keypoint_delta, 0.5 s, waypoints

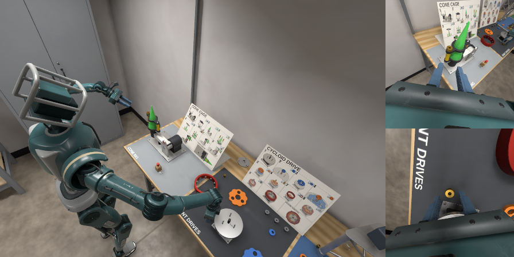R 141 1044 448, -1 100 -1, 32 1 95, 45. L -404 786 1091, 82 58 -5, -7 1 -100, 32. Base. Camera 1088, 3 67 74, 100 -5 0

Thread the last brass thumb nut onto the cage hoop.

R500512499502499501502499501 L500500500
